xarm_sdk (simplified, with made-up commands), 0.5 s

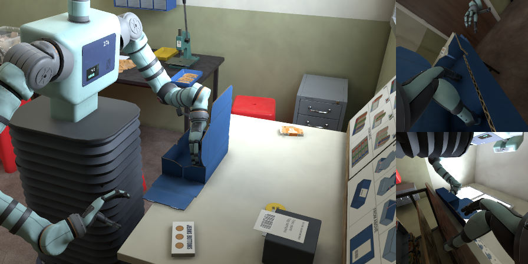R 309 -266 744, 69 58 -43, 3 57 82, 77, tips 13 -5 105, 18 84 106, 4 84 105. L 433 26 792, 17 1 -99, -19 98 -2, 81, tips 12 12 101, 18 -89 104, 3 -90 105. Base. Camera 802 -1000 1462, -30 83 -47, 94 35 2
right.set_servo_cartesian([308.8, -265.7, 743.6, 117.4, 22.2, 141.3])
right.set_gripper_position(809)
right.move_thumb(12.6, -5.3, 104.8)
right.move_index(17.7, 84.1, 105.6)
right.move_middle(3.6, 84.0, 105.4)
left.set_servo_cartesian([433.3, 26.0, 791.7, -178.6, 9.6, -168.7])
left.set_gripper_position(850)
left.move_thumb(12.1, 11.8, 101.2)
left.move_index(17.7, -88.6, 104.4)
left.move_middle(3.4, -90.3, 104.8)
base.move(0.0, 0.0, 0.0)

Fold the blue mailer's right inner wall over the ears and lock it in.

right.set_servo_cartesian([359.0, -237.8, 729.9, 113.1, 19.1, 139.9])
right.set_gripper_position(567)
right.move_thumb(12.8, 6.2, 105.0)
right.move_index(17.6, 71.5, 105.7)
right.move_middle(3.7, 70.7, 105.4)
left.set_servo_cartesian([433.4, 26.8, 780.5, -178.3, 9.1, -168.8])
left.set_gripper_position(778)
left.move_thumb(17.0, 3.3, 103.4)
left.move_index(18.2, -89.2, 104.9)
left.move_middle(5.5, -83.2, 106.8)
base.move(-0.1, -0.1, 0.0)
